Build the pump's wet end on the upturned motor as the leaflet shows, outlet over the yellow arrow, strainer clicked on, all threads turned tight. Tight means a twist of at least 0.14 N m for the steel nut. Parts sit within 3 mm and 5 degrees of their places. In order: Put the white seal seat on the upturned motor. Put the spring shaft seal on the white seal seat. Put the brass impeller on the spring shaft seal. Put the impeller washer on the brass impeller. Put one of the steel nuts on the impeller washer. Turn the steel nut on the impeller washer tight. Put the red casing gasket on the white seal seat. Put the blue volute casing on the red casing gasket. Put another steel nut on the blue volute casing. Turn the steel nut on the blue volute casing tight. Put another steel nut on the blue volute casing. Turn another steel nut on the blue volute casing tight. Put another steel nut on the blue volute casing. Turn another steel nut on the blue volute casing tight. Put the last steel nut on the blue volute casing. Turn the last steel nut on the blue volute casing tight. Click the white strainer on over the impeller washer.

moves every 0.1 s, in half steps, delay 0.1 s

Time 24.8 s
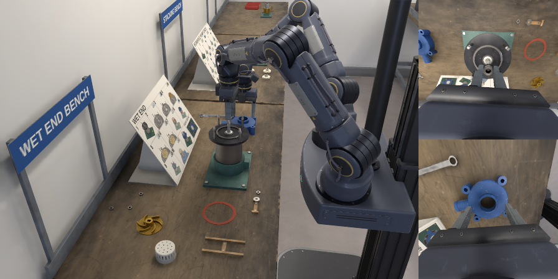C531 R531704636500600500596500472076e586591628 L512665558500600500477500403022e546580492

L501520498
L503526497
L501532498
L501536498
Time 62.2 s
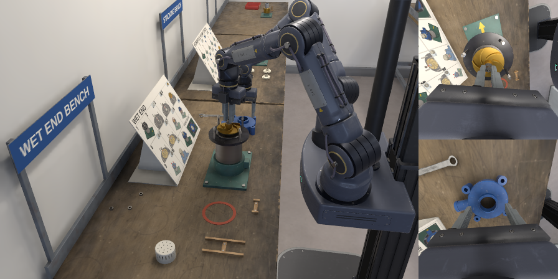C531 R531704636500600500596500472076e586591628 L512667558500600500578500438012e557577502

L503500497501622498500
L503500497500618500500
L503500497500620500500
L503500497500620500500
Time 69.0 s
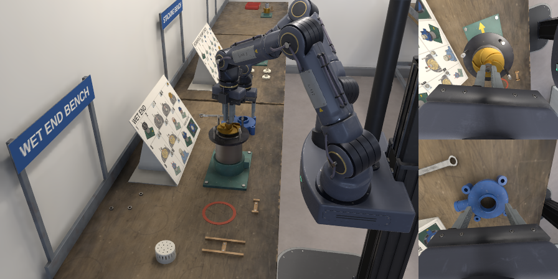C531 R531704636500600500596500472076e587591628 L512668558499600500579501438012e558577502

L504498495498624499500e462510474
L504498495498622499500
L504498495498622499500
L504498495498620499500
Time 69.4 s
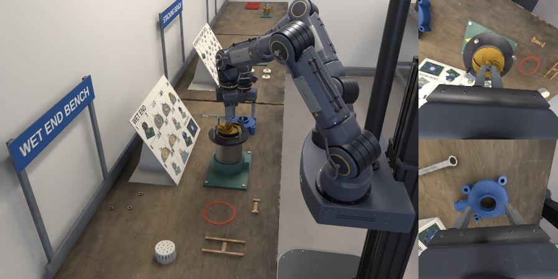C531 R531704636500600500596500472076e587591628 L512668558499600500503500400012e551578496

L504498495498622499500
L504498495498622499500
L504498495498620499500
L504498495498620499500
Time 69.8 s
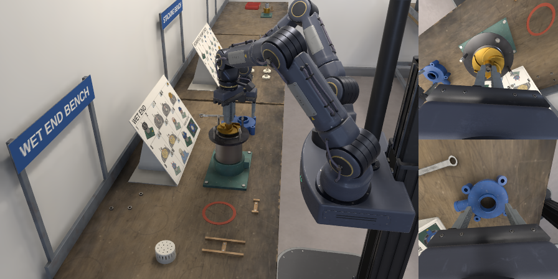C531 R531704636500600500596500472076e587591628 L512668558500600500425500434012e545581492

L504498495500620500500
L502498494500622500500
L502498494498622499500
L502498494498622499500
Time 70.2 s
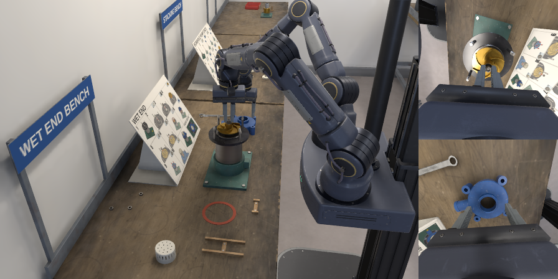C531 R531704636500600500596500472076e587591628 L512668558499600501401499514012e540584488

L502500494498622499500
L502500494500620500500
L502500494500620500500e470528486
L502500494500622500500
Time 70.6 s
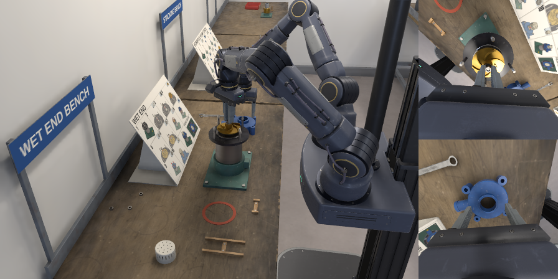C531 R531704636500600500596500472076e587591628 L512668558500600501447499585012e535587485

L502500494500622500500
L502500494500620500500
L502498494498616499510
L502498494498572499509
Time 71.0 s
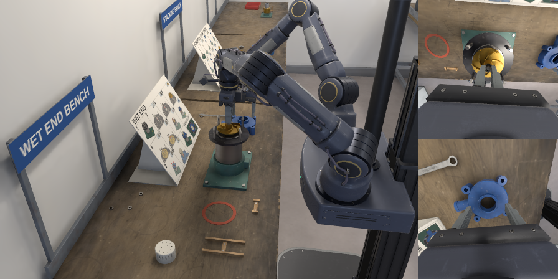C531 R531704636500600500596500472076e587591628 L512668558500600501531499595012e530593482

L501498496500530500500
hold
L501500498
hold
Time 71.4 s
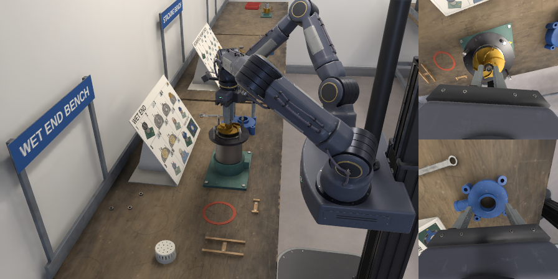C531 R531704636500600500596500472076e587591628 L512668558500600500551500586021e528595482

hold
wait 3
L503498497500452500500
L503498497500404500500
L501498498500380500500e520480511
